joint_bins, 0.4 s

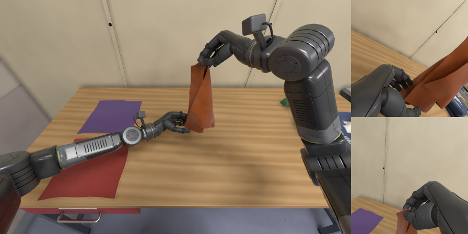R joints 63 30 -26 119 47 -78 58, 514 -80 1217, 35 62 -71, 89 2 46, 0, tips 15 43 123, 21 55 126, 4 54 125, -13 49 122, -27 51 109. L joints 62 37 -83 96 122 2 26, 509 -48 966, -10 -98 -18, -99 10 0, 48, tips 14 -15 124, 21 -78 126, 4 -78 125, -13 -79 122, -28 -81 109. Torso joints 301. Base. Head 0 41. Camera 94 0 1397, 73 0 -69, 0 -100 0

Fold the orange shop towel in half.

128 128 128 128 128 128 128 0 128 128 128 128 128 128 128 128 128 128 128 128 128 128 128 130 126 125 127 129 130 128 128 128 128 128 128 128 128 128 128 128 128 128 128 128 128 128 128 128 128 128 128 128
